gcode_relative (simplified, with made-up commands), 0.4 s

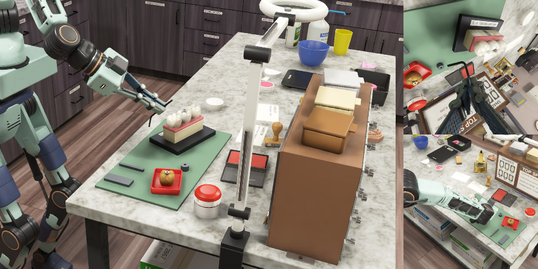R 641 -116 161, 66 44 -61, -26 89 36, 3. Base. Camera 1164 -1109 701, -33 81 -48, 92 40 5

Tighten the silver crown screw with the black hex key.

G91 G1 X-17.9 Y-43.5 Z-21.6 A-28.2 B10.4 C24.3 S0.0
